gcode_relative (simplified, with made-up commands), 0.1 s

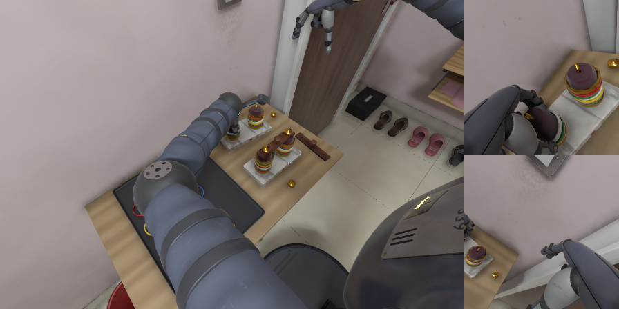R 540 -360 323, 0 0 -100, 100 0 0, 96, tips 15 -12 123, 24 105 124, 6 106 125, -10 40 66, -22 39 60. L 623 -111 71, -4 -8 -100, -90 43 0, 53, tips 15 -11 125, 24 -78 126, 6 -79 125, -10 -41 59, -22 -40 54. Base. Camera 209 222 645, 45 -35 -82, -65 -76 -3

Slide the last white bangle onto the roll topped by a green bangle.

T2 G91 G1 X-0.2 Y0.0 Z-1.2 A0.0 B0.0 C0.0 S38.2
